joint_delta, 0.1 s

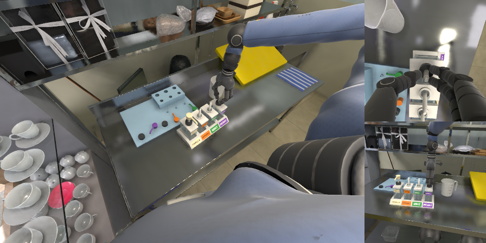R joints 114 69 -128 116 -73 1 -61, 612 -505 185, 0 0 -100, -97 -25 -1, 16, tips 0 -20 177, 15 19 178, -15 19 178. Torso joints 844. Head -24 53. Camera 123 -39 800, 55 -23 -80, -40 -92 0

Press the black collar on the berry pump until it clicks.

R498499500500502499500495t500503500i500498500m500497500 E500500
